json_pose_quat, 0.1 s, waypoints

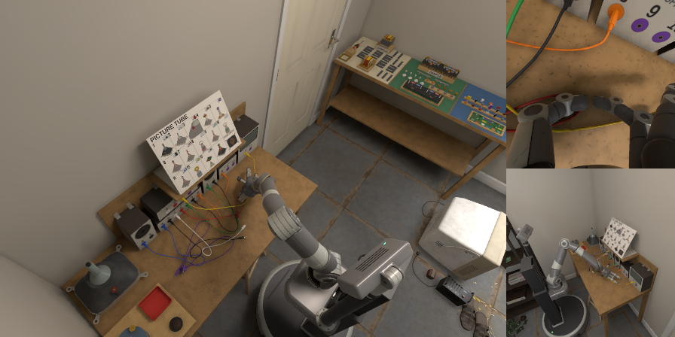R 658 -129 11, 53 -4 -85, 26 -95 20, 6, tips 0 -16 158, 30 125 157, 0 14 160, -30 122 159. Camera 117 593 1460, 33 -49 -81, -77 -63 7
{"arm": {"position": [0.658, -0.129, 0.011], "rotation": [0.062, 0.949, 0.153, 0.269], "gripper": 0.006, "thumb": [0.000, -0.016, 0.158], "index": [0.030, 0.125, 0.157], "middle": [0.000, 0.014, 0.160], "ring": [-0.030, 0.122, 0.159]}}

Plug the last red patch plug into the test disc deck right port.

{"arm": {"position": [0.656, -0.161, 0.009], "rotation": [0.068, 0.948, 0.151, 0.270], "gripper": 0.007, "index": [0.030, 0.124, 0.156], "middle": [0.000, 0.014, 0.159], "ring": [-0.030, 0.125, 0.157]}}
